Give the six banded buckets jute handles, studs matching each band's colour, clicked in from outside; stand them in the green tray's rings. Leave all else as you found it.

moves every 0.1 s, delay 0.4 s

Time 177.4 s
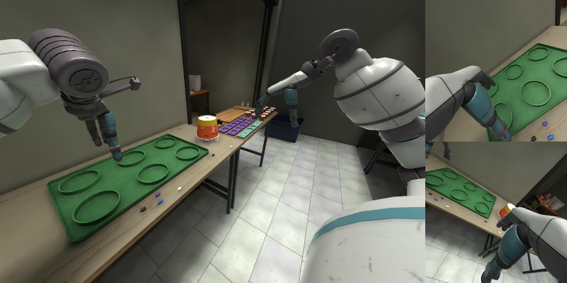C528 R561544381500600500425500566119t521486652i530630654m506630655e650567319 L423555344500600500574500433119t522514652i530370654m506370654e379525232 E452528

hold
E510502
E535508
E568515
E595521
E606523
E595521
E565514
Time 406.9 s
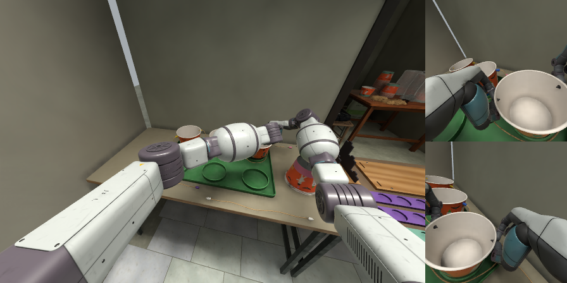C535 R591628440467594501461486591000t523546633i529570636m509555579e598598310 L553628416511596527570512429000t521454633i528430636m509444578e465575326 E500535

R506496504t500492500i498508499m500499504 L494497496t501508500i499492499m500501504
R507489504i499508499m500499508 L493490496t502508501i498490499m500502508
R508480503t500495500m500499511 L493480495t502505501i499494500m500502509
R508465499i500502500 L497465492t502501501m500501509e492483505
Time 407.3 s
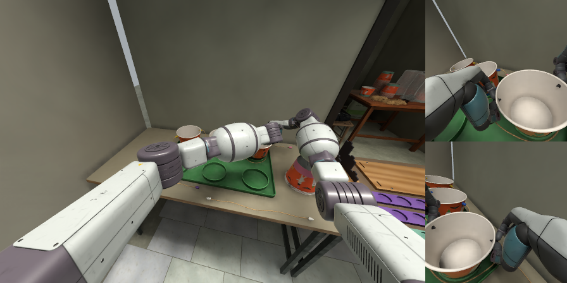C535 R592628441468595501461486591000t524544633i527572636m509555579e598596311 L552627415511596527569512429000t521456632i527429636m509444578e464575326 E500535

R508454496m500500506 L500455491m500500507e495477506
R508455494 L503454492t501500500e499477505
R506465495m500500502 L503465493e501483504
R503481498 L502480497m500499501
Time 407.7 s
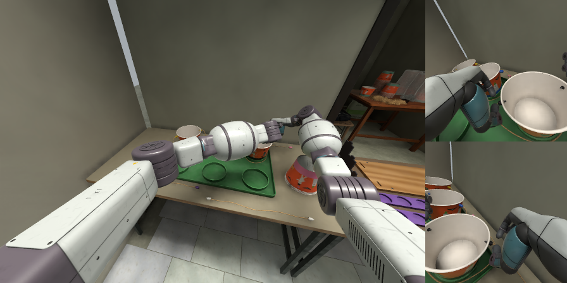C535 R595622442468595501461486591010t524537633i526580635m509554588e600591313 L550622413511596527569512429010t523463633i526420635m509446587e459572327 E500535

R501495500 L500494500
Rm500500501 L500500501499500500500
hold
hold
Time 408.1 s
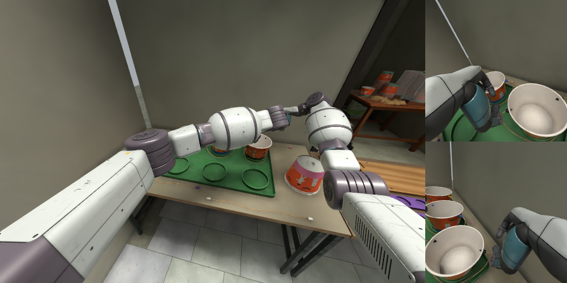C535 R597604441468595501461486591010t524536633i526580635m509554592e603587314 L551604410511596527569512429009t524463633i526420635m509446592e459565329 E500535

hold
R499499500 L500500499
R499499500
hold
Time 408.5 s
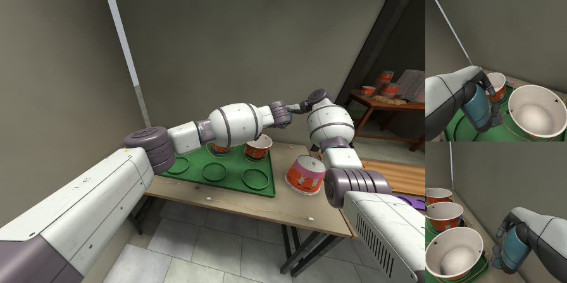C535 R598604440468595501461486591010t524536633i526580635m509554593e603587313 L551604410511596526569512429010t524463633i526420635m509445593e459564329 E500535

hold
hold
Rt501499502i499503502m500501501
Rt500484513i498521507m499506514
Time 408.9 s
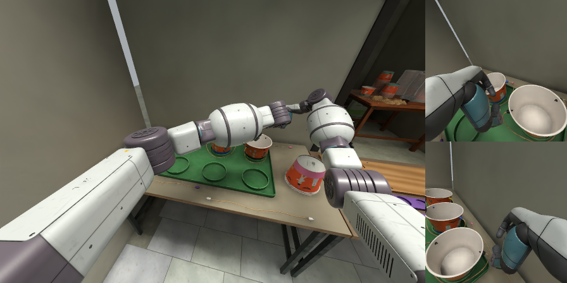C535 R597604440468595501461486591010t524536633i526580635m509554593e603587313 L551604410511596526569512429010t524463633i526420635m509445593e459564329 E500535

Rt500455517i499546506m497534540
Rt495430502i502566497m497572543
Rt494437487i506558489m498594525
Rt498460480i505536487m500575501
Rt501485487
Rt502495494m500515494
